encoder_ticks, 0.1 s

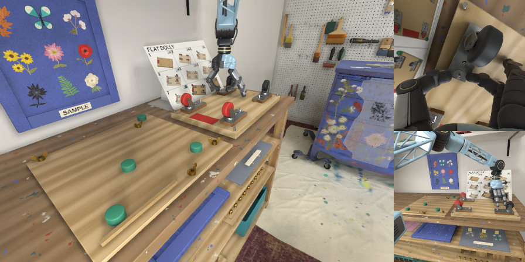R joints 23 66 -43 67 45 63 101, 670 -558 44, 0 0 -100, -98 -20 0, 28, tips 0 -28 158, 30 103 172, 0 23 160, -30 104 172. Torso joints 497. Base. Camera 357 304 321, 42 -77 -48, -89 -46 -4
2307,2800,1564,2816,2562,2770,3192,28,0,-28,158,30,103,172,0,23,160,-30,104,172,497,0,0,2048

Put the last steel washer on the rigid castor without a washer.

2307,2800,1564,2815,2562,2770,3193,42,0,-37,159,30,119,162,0,28,160,-30,120,161,497,0,0,2048
